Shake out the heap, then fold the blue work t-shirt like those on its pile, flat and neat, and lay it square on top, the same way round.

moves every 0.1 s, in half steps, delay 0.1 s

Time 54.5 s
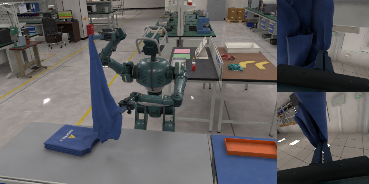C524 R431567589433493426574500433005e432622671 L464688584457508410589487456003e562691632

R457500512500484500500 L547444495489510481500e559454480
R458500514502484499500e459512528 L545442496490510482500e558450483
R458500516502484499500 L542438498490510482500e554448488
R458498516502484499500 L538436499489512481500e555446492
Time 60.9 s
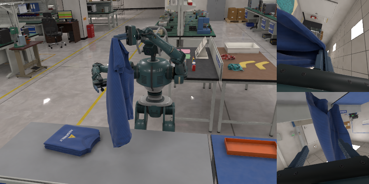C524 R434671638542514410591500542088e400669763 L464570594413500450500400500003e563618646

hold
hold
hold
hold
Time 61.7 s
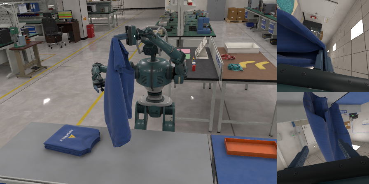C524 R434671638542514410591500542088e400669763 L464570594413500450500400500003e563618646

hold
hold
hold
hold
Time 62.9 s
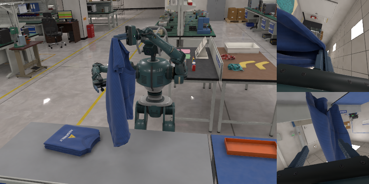C524 R434671638542514410591500542088e400669763 L464570594413500450500400500003e563618646

hold
hold
hold
hold
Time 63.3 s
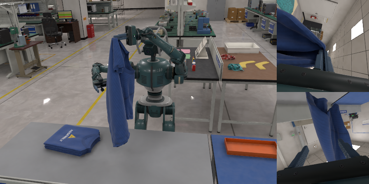C524 R434671638542514410591500542088e400669763 L464570594413500450500400500003e563618646

hold
hold
hold
hold
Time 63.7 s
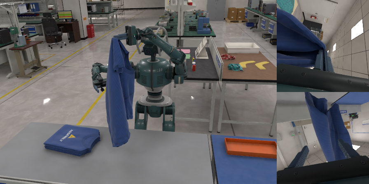C524 R434671638542514410591500542088e400669763 L464570594413500450500400500003e563618646

hold
hold
hold
hold
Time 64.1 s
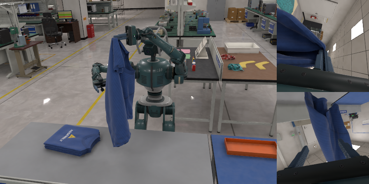C524 R434671638542514410591500542088e400669763 L464570594413500450500400500003e563618646

hold
hold
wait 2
R502500499 L501500497500498500500
R505502497500500500497 L499502496500494500500
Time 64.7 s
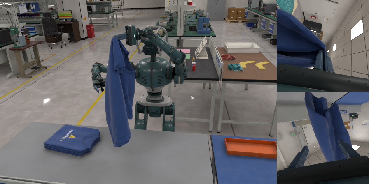C524 R434671638542514410591500542088e400669763 L464570594413500450500400500003e563618646

R508506494501500502500 L498504494500492500500
R510506493503500501496 L499506491498490501500
R513506491 L498508487498486501500
R515508490501498502497 L499510484500484500500
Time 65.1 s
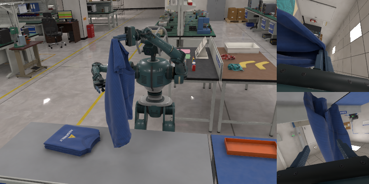C524 R436672637542515410591500542081e399668761 L464571592417499444501400500003e564618646

R515510490 L498510487500482500500
R515508490500498500496 L500512486498482501500
R515508490503498501500 L500512486498484501500e496488512
R515508490503498501497 L499510484498484501500e490488514
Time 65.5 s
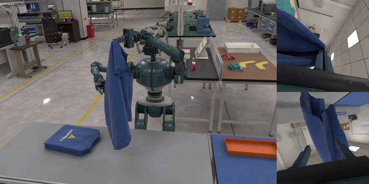C524 R439674635543515411590500543074e397666758 L463574589425499434501400501003e563616648

R515510490 L498508487500482500500
R512508489501500502497 L498510487500482500500
R512508489 L500510486498484501500
R515508490503500501496 L500510486498484501500
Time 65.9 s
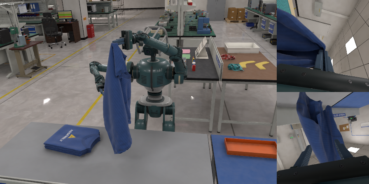C524 R442676632543517412590501544068e395663754 L463576585434499425501400501003e560614651

R515510490503498501500 L500510486498484501500
R515510490501498502497 L500510486497482499500
R512508489501500502500 L498510487499482498500
R515508490503498501496e498454472 L500508486500484500500e481500508
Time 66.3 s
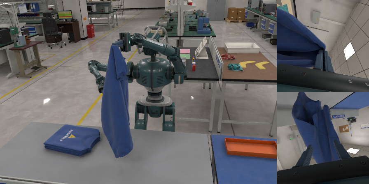C524 R445678630544518412589501545061e394659749 L463579582444498417501400502003e556614652

R515508490e500448471 L501508487498484501500e476502511
R517510489501498502497e504446466 L500510486498482501500
R517510489e502458467 L498512487498484501500
R517508489503498501500e500470468 L499510488498484501500
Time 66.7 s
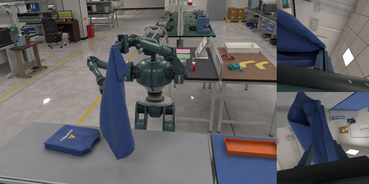C524 R449679628545520413589500546054e394648743 L463581579454497411501400502003e550615655

R515508490e501480473 L501510487500484500500
R512508492501498502496e502484477 L501508490500488500500
R508506494e500490483 L498504494498492501500
R508504497e499494488 L501502497498494501500
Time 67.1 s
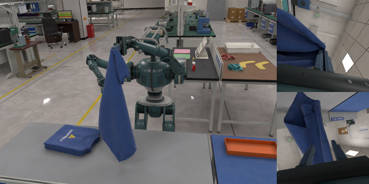C524 R451681626546521414588500547050e394643737 L463583577464497407501400503003e544617657

R504502499e499498496
Re501500497 L500500500
hold
hold
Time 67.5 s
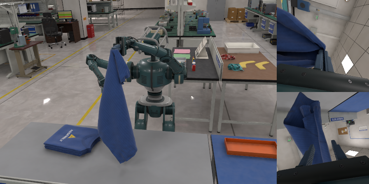C524 R452681626546521414588500547050e394642735 L463583576465497406502400503003e543617657

hold
hold
hold
hold
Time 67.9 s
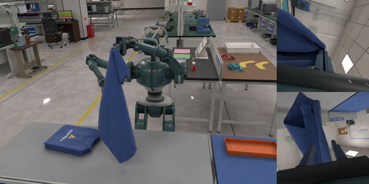C524 R452682626546521414588500547050e394642735 L463583576465497406501400503003e543617657

hold
hold
hold
hold
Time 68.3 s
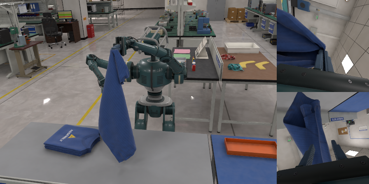C524 R452682626546521414588500547050e394642735 L463583576465497406501400503003e543617657

hold
hold
hold
hold
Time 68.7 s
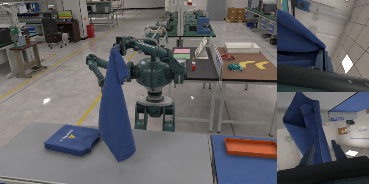C524 R452682626546521414588500547050e394642735 L463583576465497406502400503003e543617657

hold
hold
hold
hold
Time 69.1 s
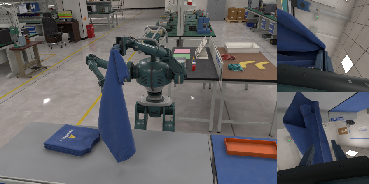C524 R452682626546521414588500547050e394642735 L463583576465497406502400503003e543617657

hold
hold
hold
hold
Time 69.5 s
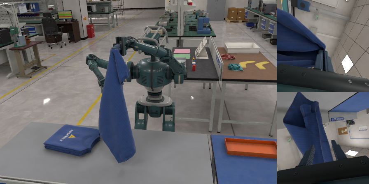C524 R452682626546521414588500547050e394642735 L463583576465497406502400503003e543617657

hold
hold
hold
hold
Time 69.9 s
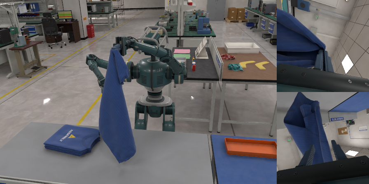C524 R452682626546521414588500547050e394642735 L463583576465497406502400503003e543617657

hold
hold
hold
hold
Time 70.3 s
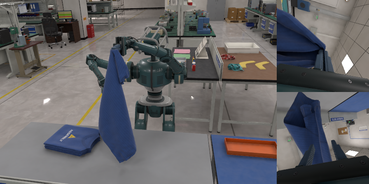C524 R452682626546521414588500547050e394642735 L463583576465497406502400503003e543617657

hold
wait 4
Re496514505
Re493526507
Re493526507
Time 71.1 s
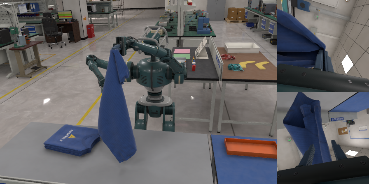C524 R452682626546521414588500547050e394643735 L463583576465497406502400503003e543617657

Re494522506
Re494520506
hold
Re497512502
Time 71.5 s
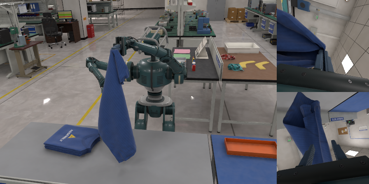C524 R452681625546521414588500547050e393648737 L463583576465497406502400503003e543617657

R500500500
Re498512504
hold
hold
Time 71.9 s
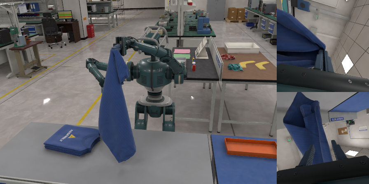C524 R452682625546521414588500547050e392651737 L463583576465497406502400503003e543617657

hold
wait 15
R503500501
R505498504501498497500
R509498506499496496500
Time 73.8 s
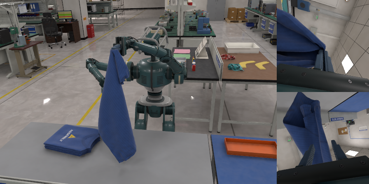C524 R452681625546521414588500547050e392651737 L463583576465497406502400503003e543617657

R512498507499494496500
R514500507501492494500
R517500508501490494500
R519502511502490496500
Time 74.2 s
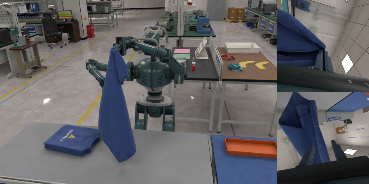C524 R455681627550520416586497550050e392654738 L463583576465497406502400503003e543617657

R521504513505490497500
R523508513505490497500e497522495
R525512512506490498500e493532497
R526516514509488499500e496536493
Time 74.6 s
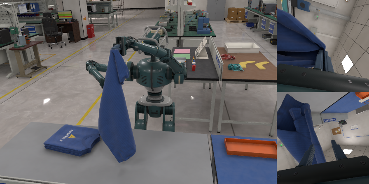C524 R459682629557520420582494557050e391657738 L463583576465497406502400503003e543617657

R525522512510490501500e494532492
R521522505509494503500e494528487
R517522503511496505500e495524482
R512522499512500507500e495522482
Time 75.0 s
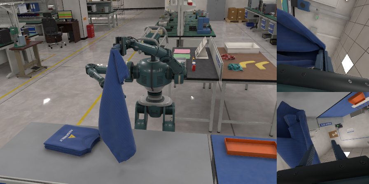C524 R464686631562526426578490562050e390664736 L463583576465497406502400503003e543617657

R508522494510504508500
R505522489508506509500
R500516483506510508500
R495510479503514508500e497516473
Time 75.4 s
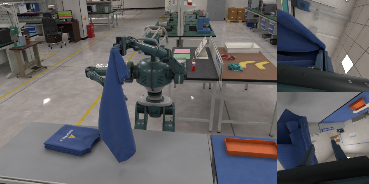C524 R466691630559535427580490560050e390669731 L463583576465497406502400503003e543617657

R493502476500516507500e499504474 Le503496498
R491496472497516507500e495500472
R490490471493518504500e498504475
R490484471491518501500e499504474
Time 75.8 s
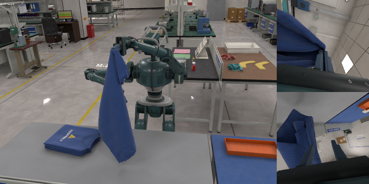C524 R465692625549538421586495551050e389671726 L463583576465497406501400503003e543617657

R491476472488518501500e499500477
R492472474488516501500e500498476
R494472477487516499500e500496476
R495470479486514497500e502496477
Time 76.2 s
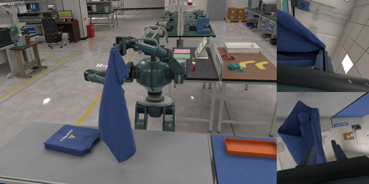C524 R464687619538532413592499539050e389671720 L463583576465497406502400503003e543617657

R496470483486510497500e500496486
R497472488488508496500e503496486
R499476491491506497500e501496490
R500482493492504498500e500498493
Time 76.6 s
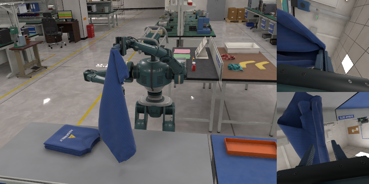C524 R463681615531522407595500531050e390670716 L463583576465497406502400503003e543617657

R499488496493504497500e499498496
hold
hold
R500500500
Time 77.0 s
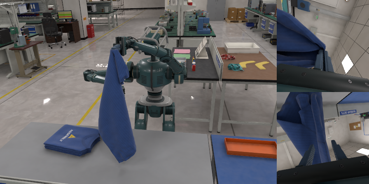C524 R463678614529517406596500529050e390669715 L463583576465497406502400503003e543617657

hold
hold
hold
R501498494500502500500
R504498488498504501500
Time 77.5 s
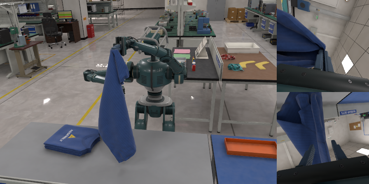C524 R463678614529517406596500529050e390669715 L463583576465497406501400503003e543617657

R504498481497508499500
R505498475497510499500
R506496469496512501500
R507494464493514500500
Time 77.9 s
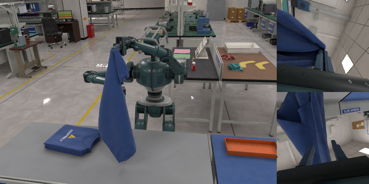C524 R464678610524516404597500524050e391671709 L463583576465497406502400503003e543617657

R508494461494514499500
R509494463494514499500
R507494467494514499500
R505496472496512501500
